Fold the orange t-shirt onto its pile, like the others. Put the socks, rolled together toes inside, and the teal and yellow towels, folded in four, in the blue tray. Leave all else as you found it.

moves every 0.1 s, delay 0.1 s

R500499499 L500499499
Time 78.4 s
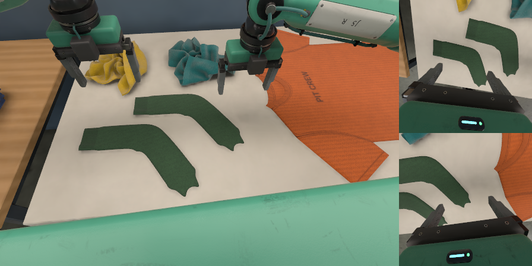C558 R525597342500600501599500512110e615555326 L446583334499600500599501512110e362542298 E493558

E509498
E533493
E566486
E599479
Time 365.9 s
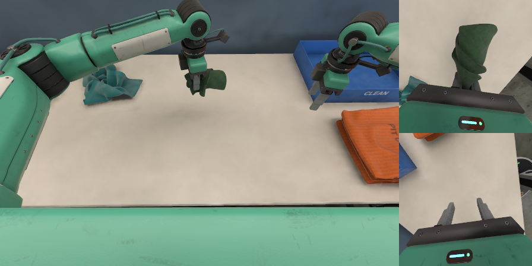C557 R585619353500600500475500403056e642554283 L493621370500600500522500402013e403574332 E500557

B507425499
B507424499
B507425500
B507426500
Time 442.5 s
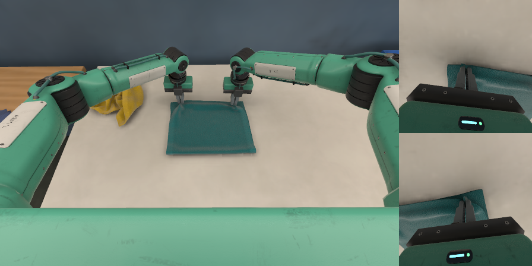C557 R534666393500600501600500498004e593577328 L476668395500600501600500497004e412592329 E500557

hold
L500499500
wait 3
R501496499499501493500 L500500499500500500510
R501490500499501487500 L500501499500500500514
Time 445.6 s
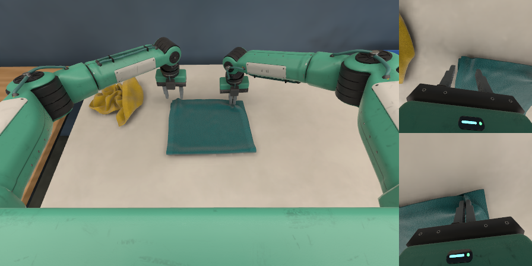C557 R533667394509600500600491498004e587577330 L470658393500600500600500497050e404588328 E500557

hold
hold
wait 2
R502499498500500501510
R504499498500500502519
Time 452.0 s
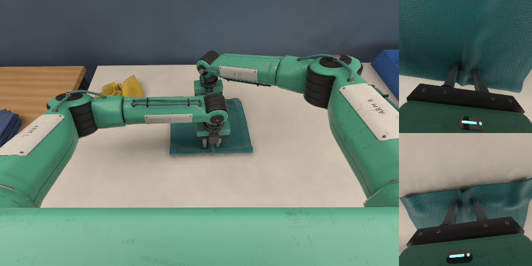C557 R505668391500600499600500505038e571581333 L508669340500600500600500505038e416602326 E500557

hold
R500500499500500500500
hold
R500500499500500500490 L499500499500500500490
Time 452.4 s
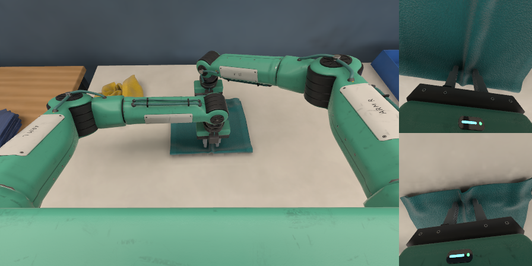C557 R505668391500600500600500505036e571581333 L508669340500600500600500505035e416602326 E500557

hold
R501500499500500500497 L500500499500500500497
hold
R500500499
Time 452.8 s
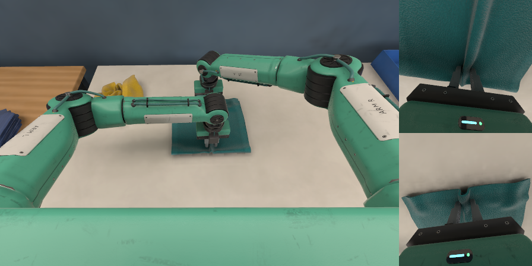C557 R505668391500600500600500505024e571581333 L508669340500600500600500505023e416602326 E500557

hold
R500500499500500500490 L500500499500500500490
R500500499500500500490
R500500499500500500497 L500500499500500500497
hold
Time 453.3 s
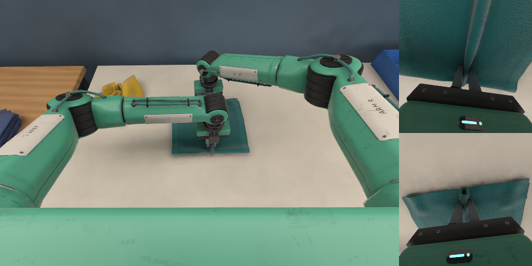C557 R505668391500600500600500505015e571581333 L508669340500600500600500505014e416602326 E500557

hold
hold
R500500499500500500493 L499500499501500500493
R500500499500500500493 L499500499501500500493
L500500499500500500495
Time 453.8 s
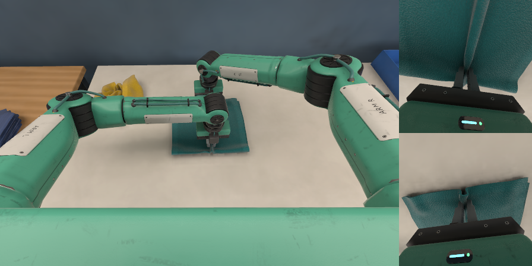C557 R505668391500600500600500505009e571581333 L508669340500600500600500505010e416602326 E500557

L500500499500500500495
hold
hold
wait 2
R500490499 L500490499
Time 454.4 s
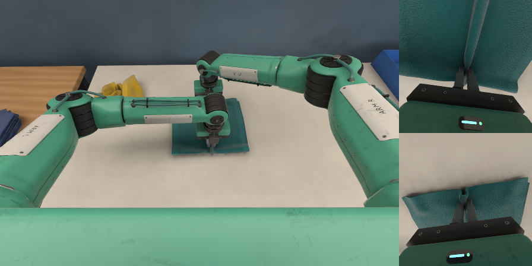C557 R505668391500600500600500505009e571581333 L508669340500600501600500505009e416602326 E500557

R500480499 L500479499
R500474500e502484503 L500474499e499486506
R500473499 L500474498
R500474499 L500475499
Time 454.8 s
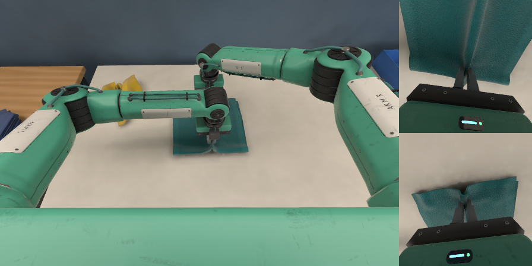C557 R505660391500600500600500505009e573577334 L508661340500600501600500505008e416599327 E500557

R501476499 L500477499
R500485499 L500485499
R500494499
hold
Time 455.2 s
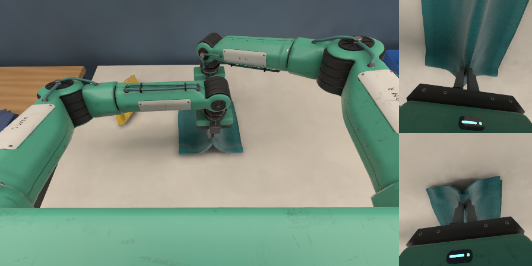C557 R505652391500600500600500505009e575572334 L508653340500600501600500505008e415594329 E500557

hold
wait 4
R500483499 L500483499
R500467499 L500467498
R500459499 L500460498
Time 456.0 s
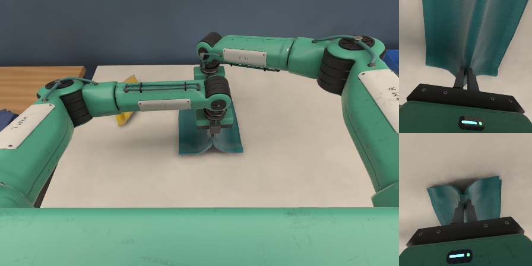C557 R505650391500600499600500505009e575570334 L508651340500600501600500505008e415593329 E500557

R500460499 L500461499499500500500e499481506
R500460500 L500461499e500480506
R502463500500501499500 L499462500500501500500e502479506
R509472497500507499500 L497471501500507500500
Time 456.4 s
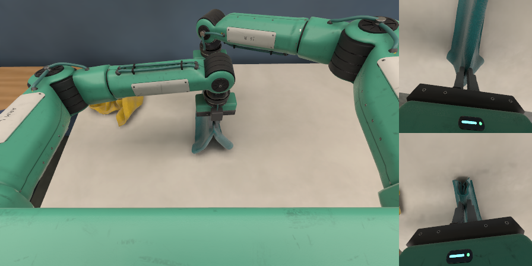C557 R505633391500600500600500505009e578561334 L508634340500600500600500505008e415585332 E500557

R516480495500514500500 L494481504500514500500
R521485495500518500500 L492486505500518500500
R522486496500518500500 L492486506500518500500
R522486495500518500500 L493485506500518500500
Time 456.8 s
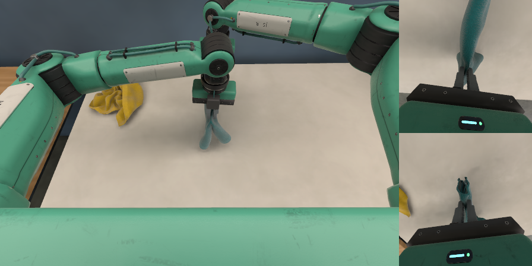C557 R511623390500600500599500488009e584556333 L505625342500600500599500487008e413579333 E500557

R522485494500518500500 L493485505500518500500
R522485494500518500500 L492485505501518500500
R521486495500518499500 L492486505500518500500
R521486495500518499500 L492486506500518500500
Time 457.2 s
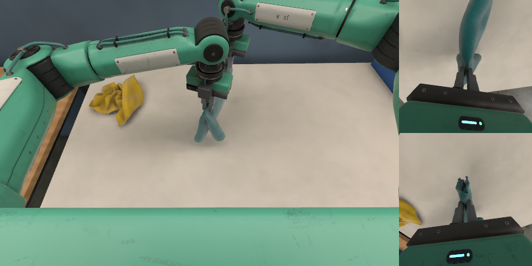C557 R521618388500600500592500462009e593552330 L502618345500600501592500461008e410575333 E500557

R521486495500519500500 L492486506500518500500
R521486495499519500500 L492486505500518500500
R521486494499518500500 L493486506500518500500
R518488491500518500500 L496489509501519500500
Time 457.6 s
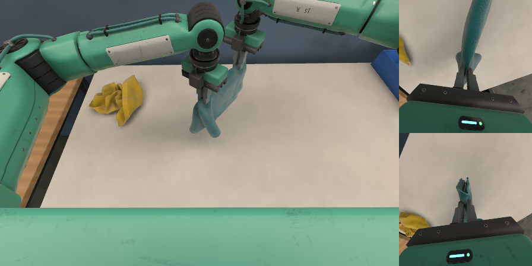C557 R530612386500600500578500438008e601549326 L499613348500600500579500438008e408571333 E500557

R514491487500518500500e514492492 L499492511500519500500e502491502
R513493484500518499500 L501493512500518500500
R514493484500518499500 L501493513500518500500
R513493485500518500500 L501493513501518500500
